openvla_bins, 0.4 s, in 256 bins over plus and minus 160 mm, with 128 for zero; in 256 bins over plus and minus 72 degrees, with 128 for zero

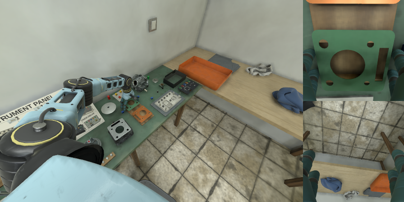R 481 171 281, 18 40 90, -85 -39 34, 112, tips 19 -66 131, 19 66 131, -19 66 131, -19 -66 131. L -164 16 862, 1 66 75, -71 53 -46, 112, tips 19 66 131, 19 -66 131, -19 -66 131, -19 66 131. Base. Head 31 49. Camera 1462, 0 -66 -75

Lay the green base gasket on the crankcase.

128 128 128 128 128 128 255 128 128 128 128 128 128 128 128 128 128 128 128 128 128 128 128 128 128 241 128 125 128 128 132 128 128 131 128 128 125 128 128 128 128 128 128
